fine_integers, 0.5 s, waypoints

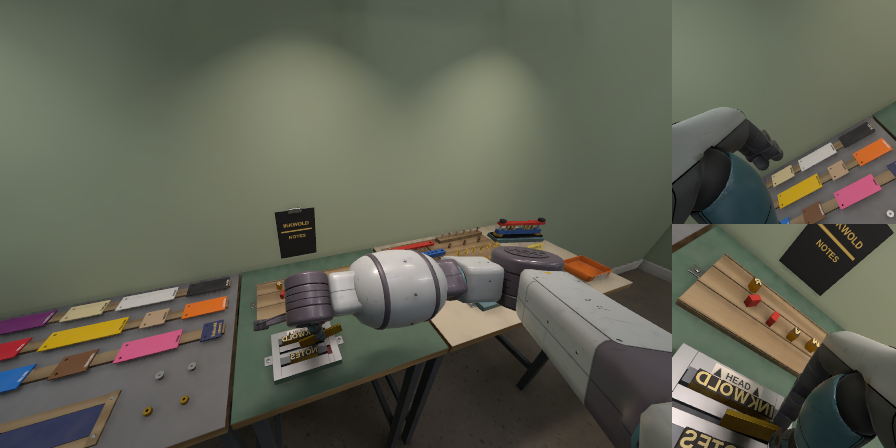R 587 -131 61, -10 -16 -98, 97 -25 -6, 0, tips 21 46 153, 25 67 155, 9 55 78. L 561 378 478, 0 0 -100, -100 0 0, 119, tips 22 14 152, 30 -130 154, 6 -130 154. Camera 211 -32 596, 82 -31 -48, -35 -94 0
58702,-13064,6063,24227,18783,-2782,0,2090,4608,15290,2463,6714,15525,867,5545,7843,56075,37835,47767,-22206,22215,11,11900,2152,1360,15192,2991,-12962,15359,581,-13016,15446

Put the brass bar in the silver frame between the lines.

58140,-13041,5658,23252,18401,-771,0,2296,5603,14980,2634,5831,15228,869,5546,7832,56059,37823,47799,-22205,22213,10,11900,2152,1360,15192,2991,-12962,15359,581,-13016,15447
